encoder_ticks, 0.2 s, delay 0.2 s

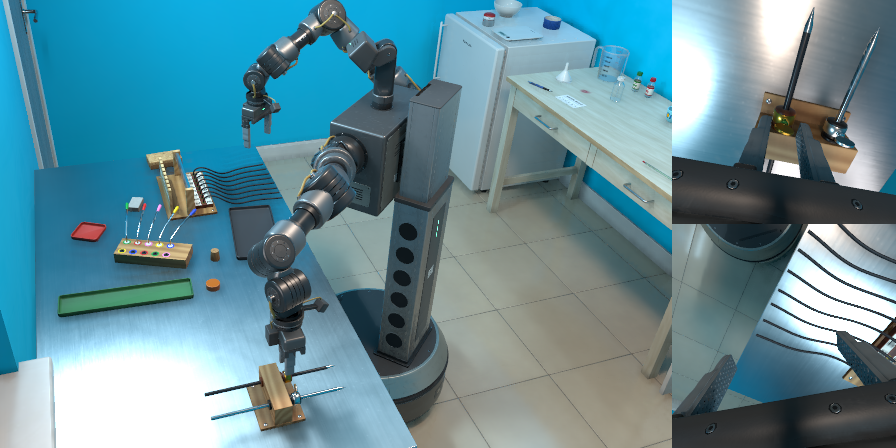R joints 137 -12 -121 93 -45 44 -160, 453 63 940, 0 0 -100, 0 100 0, 110. L joints 48 126 -97 50 -71 45 68, -127 836 881, 0 0 -100, -75 66 0, 29. Torso joints 559. Base. Camera -691 1789 2009, 36 -74 -56, -88 -47 5
3608,1914,675,3104,1537,2548,227,110,2592,3483,941,2613,1240,2563,2826,29,559,0,0,2048

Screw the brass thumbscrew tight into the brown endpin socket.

3609,1913,675,3103,1537,2549,226,110,2589,3481,938,2611,1241,2567,3345,0,558,0,0,2048
